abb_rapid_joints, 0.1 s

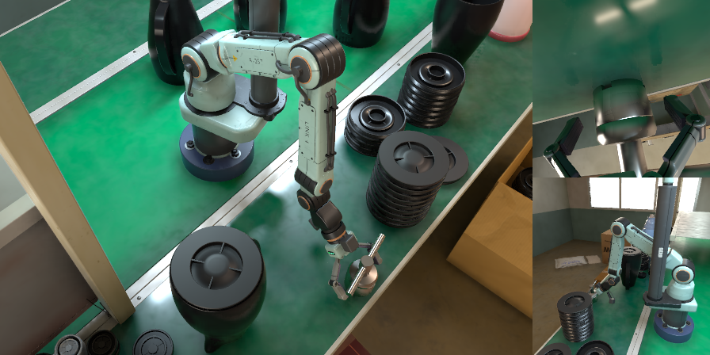R joints -76 55 -8 121 -9 -41 -3, 146 420 23, 20 68 -71, -96 28 0, 92. Camera 593 450 915, -52 -28 -81, -48 87 1
MoveAbsJ [-75.6,55.2,-8.4,121.1,-8.8,-41.1,-3.0], vmax, fine, tool0;
g_MoveTo 92.0;

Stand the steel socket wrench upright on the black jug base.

g_MoveTo 52.0;
